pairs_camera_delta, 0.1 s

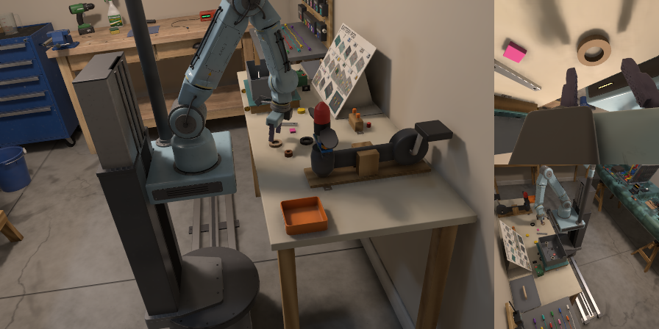R 111 -125 1464, -5 81 59, -42 52 -75, 57. Base. Camera 1539, -11 -85 -52

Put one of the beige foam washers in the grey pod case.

position x=+0 y=+3 z=+2 | base forward=+0 left=+0 turn_left=+0.0
